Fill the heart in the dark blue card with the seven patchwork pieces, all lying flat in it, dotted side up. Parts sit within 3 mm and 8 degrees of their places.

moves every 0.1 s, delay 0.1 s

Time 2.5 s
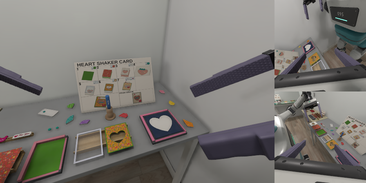C532 R525532282422559520532511594128e624508212 L446543288577563512492528404128e374545223 E480532

hold
R500497500 L500498500
R500491500e500491500 L500491500e500491500
R500483500e500482500 L500483500e500482500
R500477500e500478500 L500477500e500478501
R500475500e500479501 L500475500e501478502
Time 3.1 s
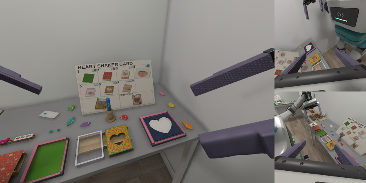C532 R525531282422559520532510594128e624508212 L446542289577563512492528404128e375544223 E480532

R500477500e500480501 L500477500e500479502
R500480500e500480500 L500480500e500480500
R500481500e500480500 L500481500e500481499
R500482500e500481500 L500481500e500481499
R500486500e501483499 L500485500e499483498
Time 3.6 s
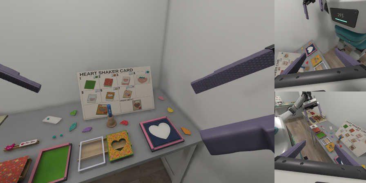C532 R525530282422559520532511594128e624508212 L446541288577563512492528404128e375544224 E480532

R500493500e501488499 L500492500e499488497
R500498500
L500501500
hold
hold
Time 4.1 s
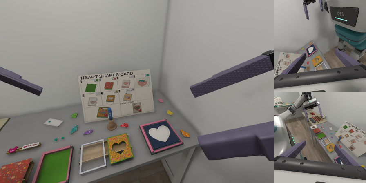C532 R525532282422559520532511594128e624509212 L446543288577563512492528404128e374545223 E480532

hold
B503500494
B510500482
B519499467
B527499454
L501501502 B533499444
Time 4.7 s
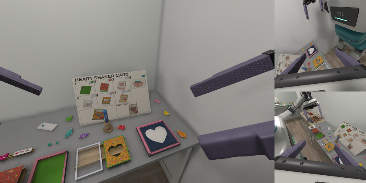C532 R525532282422559520532510594128e624509212 L446543288577563513493528404128e374545227 E480532

L501500501 B537498436
R501500500 B540497430
B540497429
L501500501 B539497431
B536498436
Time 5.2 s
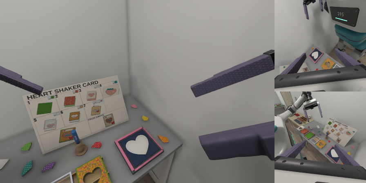C532 R526532282422559520532511594128e624509211 L446543289577563512492528404128e374545228 E480532

B532499444
B525499455
B518499468
L500499498 B510499482
R499500499 B503500492
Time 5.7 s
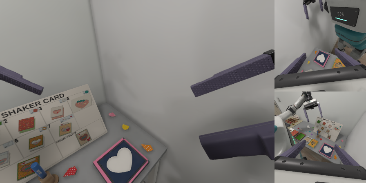C532 R526532282422559520532511594128e624509211 L446543289577563512492528404128e375544224 E480532

L499499498 B499500489
B498500475
B499500460
L502501501 B499500447
R501500500 L501501501 B498500438
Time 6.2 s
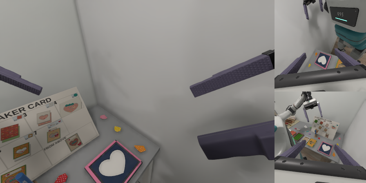C532 R525532282422559520532511594128e624508209 L446542288577563512492528404128e375545226 E480532

B498501432
B498501429
B498500429
B498500432
B499500439
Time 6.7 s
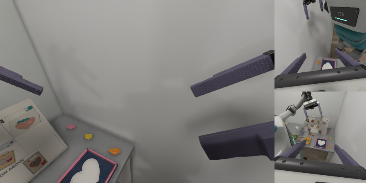C532 R526532282422559520532511594128e625509209 L446543289577563512492528404128e375545226 E480532

B499500448
B499500459
B499500472
B499500487
R498500500 L499500499
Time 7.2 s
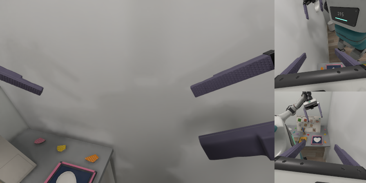C532 R526532282422559520532511594128e624509212 L446543289577563512492528404128e374545223 E480532

hold
L499500500
hold
hold
hold
E504501
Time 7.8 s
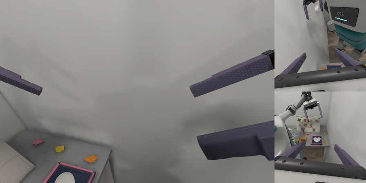C532 R525532282422559520532511594128e624508212 L446543288577563512492528404128e374545223 E480532

E523506
E555515
E588524
E612531
E619533
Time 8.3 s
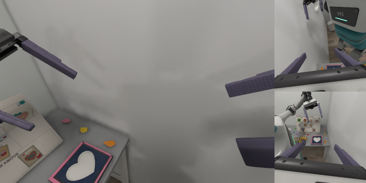C537 R542530273432559543560511580128e614506175 L469540304577563487463528412128e380543264 E498537

E609530
E581522
hold
hold
hold
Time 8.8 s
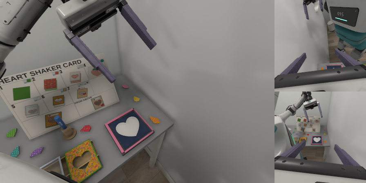C544 R558527254455559567587511549128e585504136 L503538312565563458430528434128e406540311 E521544

hold
hold
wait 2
L500504504500497500460
L500508509500492501460
L500513515500487502460
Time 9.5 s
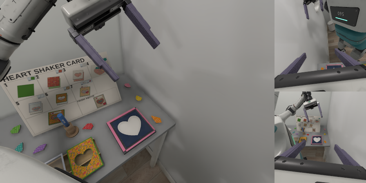C544 R558527254455559567587511548128e584504135 L504539313566563459432528432128e405540311 E522544

L500518520499484502500
L499520522499482502460
L499520523499481502460
L499520523500481502476
L499520522499481502500
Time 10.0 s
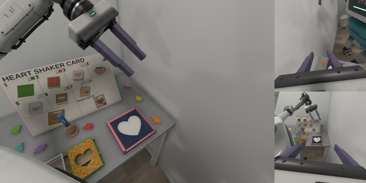C544 R558527254455559567587511548128e584504135 L503549324574565481457524413045e396542304 E522544

L499519522499481501500
L498520522499481501500
L497520522499481502500
L497520522498481502500
L498520522498481501500
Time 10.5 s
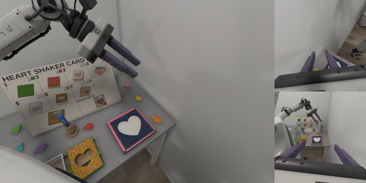C544 R558527254455559567587511548128e584504136 L502560337573567507490521403045e391543300 E522544

L498520523499481501500
L497520522498482501500
L497520522498482501500
L497520522498481501500
L496519522498481501500
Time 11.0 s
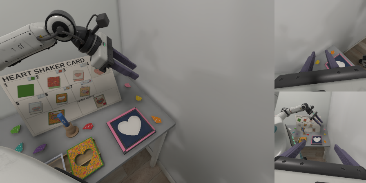C544 R558527254455559567587511548128e584504135 L501571349566569529524517405045e391545300 E522544

L496520521498481501500
L496520521498481501500
L496520521498481500500e508504507
L496520521498481500500
L495519521498481500500
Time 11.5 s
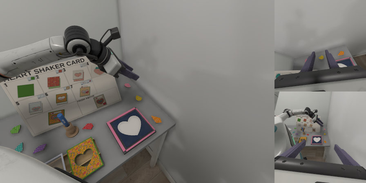C544 R558527254455559567587511548128e584504135 L499583361551572548556514419045e396548304 E522544

L495520520498481500500
L495520520498481500500
L495520520498481499500
L495520520498481499500
L495521519498481499500
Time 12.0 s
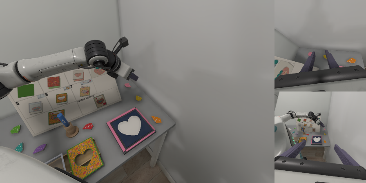C544 R558527254455559567587511548128e584504135 L496594372532574560582510444045e405554309 E522544

L495520519498481499500
L495519519499481499500
L496520519499481499500
L496520519498481499500
L495519518499481499500
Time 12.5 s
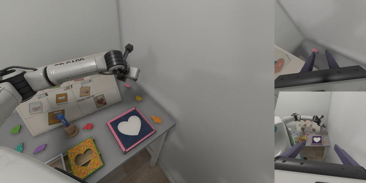C544 R558527254455559567587511548128e584504135 L493605383510576565597507477045e418560314 E522544

L495520518499482499500
L494521517499482498500
L494520517499481498500e526505505
L494520516499481498500
L495520516500482498500
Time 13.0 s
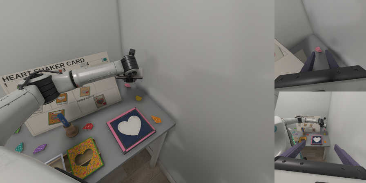C544 R558527254455559567587510548128e584504135 L490616393489578562599504513045e432564316 E522544

L494522515500482498500
L493521514500482498500e529498503
L494518512500485498500e525492504
L495514511500489499500e521493502
L496511507500494499500e513497501
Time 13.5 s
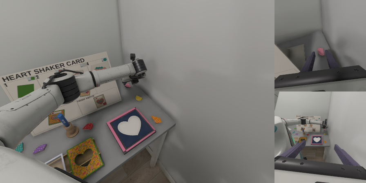C544 R558527254455559567587511548128e584504135 L487628400473579556590501543045e447564318 E522544

L498507504500497499500
L499504502
hold
hold
hold
L499505503500503500500
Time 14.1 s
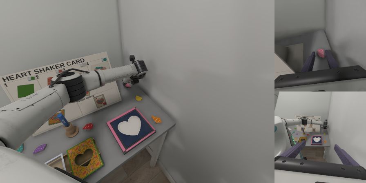C544 R558527254455559567587511548128e584504135 L486630402471579554588500547045e449564318 E522544

L498511506500505500500
L497512507500504500500
L498510506500503500500
L498507505
L498506504
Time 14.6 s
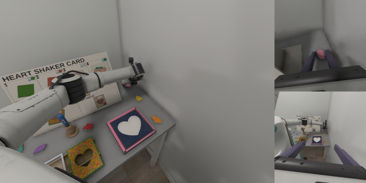C544 R558527254455559567587511548128e584504135 L485635405474579556591500542045e449565317 E522544

L499504503
L499503502
hold
hold
L500502500
L500504500
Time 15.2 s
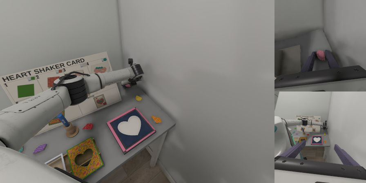C544 R558527254455559567587511548128e584504136 L484637406474579556591500542045e450566317 E522544

hold
L500505500500500500500
hold
hold
L501503501499499500488
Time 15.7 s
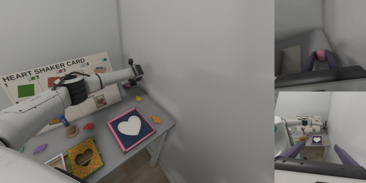C544 R558527254455559567587511548128e584504136 L484637407474578556591500542045e450566317 E522544

L501501501
L501500501
hold
hold
hold
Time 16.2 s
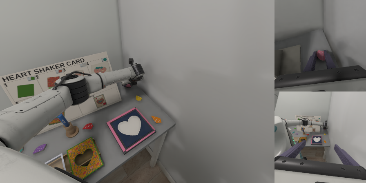C544 R558527254455559567587511548128e584504135 L484637407474579555591500542033e451566317 E522544

hold
L500493500
L500484499500501500500
L501474498500506499500
L503468497499511499500
L504466496498515500500
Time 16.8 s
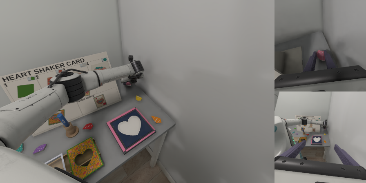C544 R558527254455559567587511548128e584504135 L485628406478579557593500537033e443562318 E522544

L506467494498517500500
L505472490498517500500
L504478487498518500500
L504483485498518499500
L504486484498518500500
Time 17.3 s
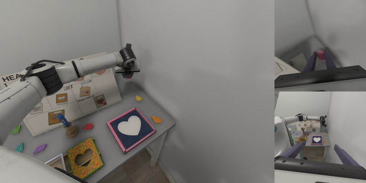C544 R558527254455559567587511549128e584504135 L488613401497581559600500504033e426556318 E522544

L503489482498518500500
L503492481498518500500
L502494481499519500500
L501495480499519500500
L500497479499518500500
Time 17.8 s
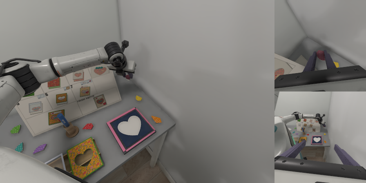C544 R558527254455559567587511549128e584504135 L489608390517582554595500469033e412553313 E522544

L501498479499518500500
L501499478500518500500
L500501477500518500500
L499503475500518500500
L500504475500518500500
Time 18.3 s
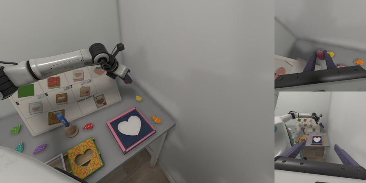C544 R558527254455559567587511549128e584504136 L489607378534582545579501438033e401552307 E522544

L500505475500519499500
L500507474500519499500
L500507473500518499500
L500507473500518499500
L500507473500519499500
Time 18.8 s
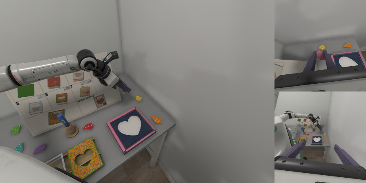C544 R558527254455559567587511548128e584504135 L489610363549581531553500415033e393551300 E522544

L499508472500519500500
L500508472500518500500
L499508472500518499500
L499509472500519499500
L499509472500519499500
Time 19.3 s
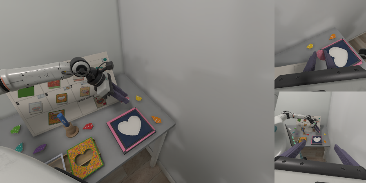C544 R558527254455559567587511548128e584504135 L489614348558581512520501402033e389551296 E522544

L499510471500519499500
L498513471500518499500
L498517472500518499500
L498521474499518499500e503505502
L498521481499515499500e504505503
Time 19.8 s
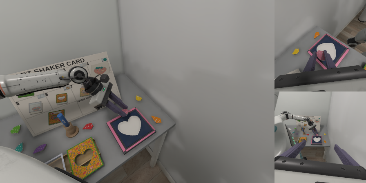C544 R558527254455559567587511548128e584504136 L488622332560579491485501401033e388553295 E522544

L499517488500510499500
L500513493500506500500
L500508498
L499504500500501500500
hold
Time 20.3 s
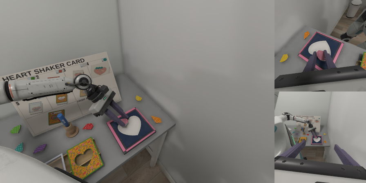C544 R558527254455559567587511548128e584504135 L488630327559579483471500404033e390556296 E522544

L500500500
hold
hold
L501501500500500501500
L502503499500499501500
L502506499
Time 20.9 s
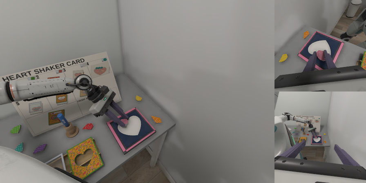C544 R558527254455559567587511548128e584504135 L488630327559579483471500404033e390556296 E522544

L500508500500500500505
L500506501
L500503500
hold
hold
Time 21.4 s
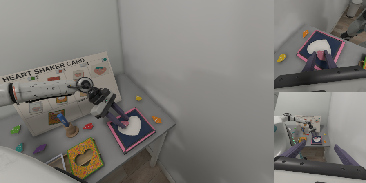C544 R558527254455559567587511548128e584504135 L488633327559579483471500404038e391557296 E522544

hold
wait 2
L500494500
L501486501
L506479502500499501500
L511476502501498503510
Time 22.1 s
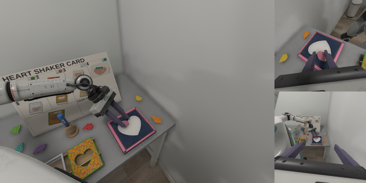C544 R558527254455559567587511548128e584504135 L489627327558579483472500404038e390555297 E522544

L519481504501498504500
L527490506501498505500
L537498508501497506500
L544501509502496506500
L546501510502496507500e544504527
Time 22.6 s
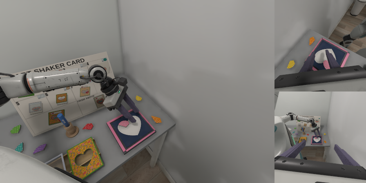C544 R558527254455559567587511548128e584504135 L506622331551585488477500403048e404558307 E522544

L545502510502496507500e548502525
L539506508502497506500e544502519
L532511505501497505500
L522515502501498504500
L514516501501499503500
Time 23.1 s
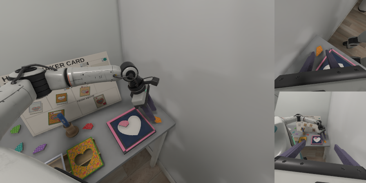C544 R558527254455559567587511548128e584503135 L526626335541591492482500402048e427559317 E522544

L507513500
L503508500
L501504500
hold
hold
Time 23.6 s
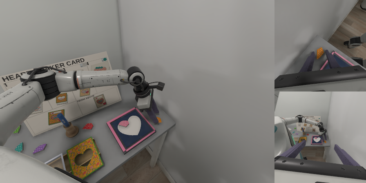C544 R558527254455559567587511548128e584504136 L528631335540591493483500401048e429561317 E522544

hold
L503506499500503500500
L507512498500506500500
L508515498500506500500
L507513499500504500487
L504509499
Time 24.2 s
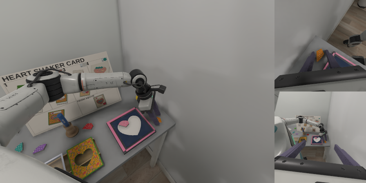C544 R558527254455559567587511548128e584504135 L530636334539591490476500403048e434563317 E522544

L502505499
L501502500
hold
hold
hold
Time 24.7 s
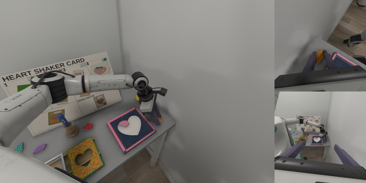C544 R558527254455559567587511548128e584504136 L531637334539591490475500403035e435564317 E522544

hold
L500494499
L500487499
L500489501
hold
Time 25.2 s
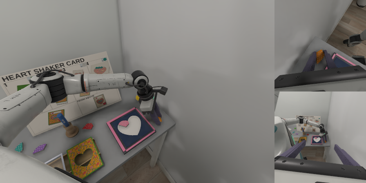C544 R558527254455559567587511548128e584504136 L531634334540591490475500403035e434563317 E522544

L500500500
hold
L500498500500499500500
L499488499500494500500
L497478499500489500500
L493475497500485500500
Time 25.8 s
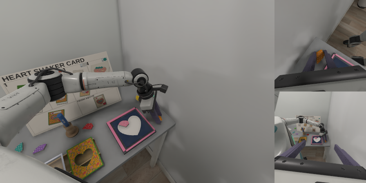C544 R558527254455559567587511548128e584504135 L531630333540591492481500402035e432560317 E522544

L489479495500483500500
L484487492500482500500
L480495489500481500500
L478499488500481500500
L478500488499481500500
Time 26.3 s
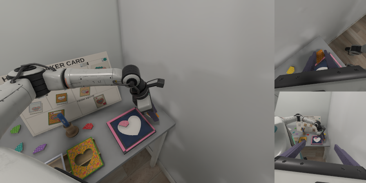C544 R558527254455559567587511549128e584504136 L523622329540591507515501401035e420558315 E522544

L478501488499481500500
L478501488500481500500
L477500487499481501500
L477500487499482501500
L478504488500482500500
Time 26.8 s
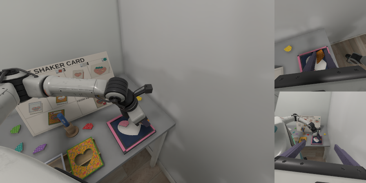C544 R558527254455559567587511549128e584504136 L510622323535591520549500413035e411559311 E522544

L480508489500482500500
L485513492500484500500e497506496
L491516496500487500500
L497514499500493500500
L499510499499497501500
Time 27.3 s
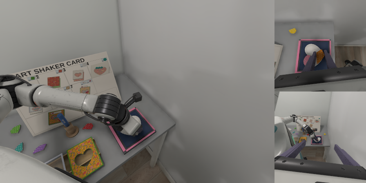C544 R558527254455559567587511548128e584504136 L502628318529591530572500431035e409563308 E522544

hold
L500501500500500500500
hold
hold
L499501500
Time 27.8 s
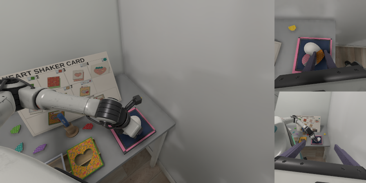C544 R558527254455559567587511548128e584504135 L502630318528591530573500432035e409563308 E522544

L499503500500501500500
L499506500
L499508500500500500505
L500506500
L501503500
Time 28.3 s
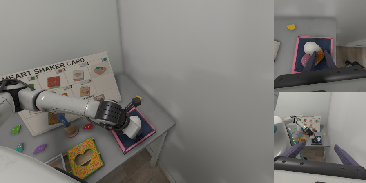C544 R558527254455559567587511548128e584504135 L502633318528591530572500431037e408564307 E522544

hold
hold
hold
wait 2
L499493500
L498485501
